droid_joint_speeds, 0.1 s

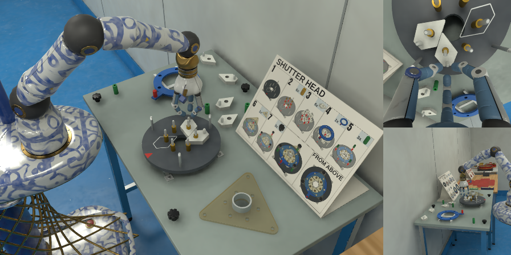R joints 39 40 50 98 -36 62 -99, 526 -38 104, -4 -4 -100, -55 83 -1, 21, tips 0 -18 146, 16 9 147, -16 9 147. Torso joints 534. Base. Camera 278 -1025 994, 18 70 -69, 96 -29 -4

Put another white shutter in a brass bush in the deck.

[-0.32, -0.11, -0.23, -0.28, 0.17, 0.15, 0.88, 0.85, 0.000, 0.000, 0.000, 0.000, 0.000, 0.000, 0.000, 0.000, 0.000, -0.001, 0.000, 0.000, 0.00]
